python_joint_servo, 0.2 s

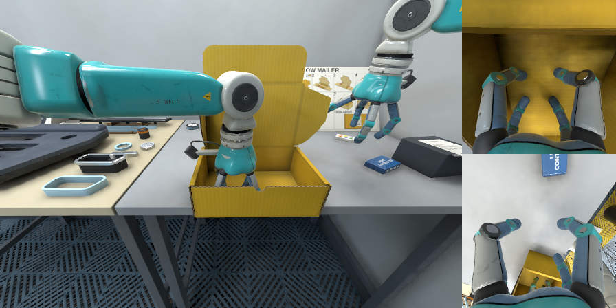R joints 69 58 -65 85 -98 83 67, 544 -309 949, 11 1 -99, -89 44 -9, 76, tips 0 -45 123, 45 0 123, 0 45 123, -97 0 107. L joints 69 12 -71 73 -113 86 118, 446 -10 834, 1 0 -100, 69 72 0, 57, tips 0 39 122, 33 0 121, 0 -32 121, -32 0 122. Torso joints 467. Base. Head 0 29. Camera 166 1 1087, 88 0 -48, 0 -100 0
right.servo_j([1.213, 1.014, -1.129, 1.491, -1.703, 1.443, 1.166])
right.gripper.move(0.076)
right.move_thumb(0.000, -0.045, 0.123)
right.move_index(0.045, 0.000, 0.123)
right.move_middle(0.000, 0.045, 0.123)
right.move_ring(-0.097, 0.000, 0.107)
left.servo_j([1.203, 0.207, -1.234, 1.277, -1.971, 1.500, 2.067])
left.gripper.move(0.057)
left.move_thumb(0.000, 0.039, 0.122)
left.move_index(0.033, 0.000, 0.121)
left.move_middle(0.000, -0.032, 0.121)
left.move_ring(-0.032, 0.000, 0.122)
torso.move(0.467)
base.move(0.000, 0.000, 0.000)
head.move(0.001, 0.500)

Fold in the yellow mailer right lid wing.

right.servo_j([1.190, 1.075, -1.124, 1.633, -1.706, 1.449, 1.220])
right.move_ring(-0.098, 0.000, 0.107)
left.servo_j([1.187, 0.201, -1.240, 1.259, -1.969, 1.481, 2.053])
left.gripper.move(0.065)
left.move_thumb(0.000, 0.040, 0.123)
left.move_index(0.039, 0.000, 0.123)
left.move_middle(0.000, -0.038, 0.123)
left.move_ring(-0.038, 0.000, 0.123)
head.move(-0.001, 0.500)
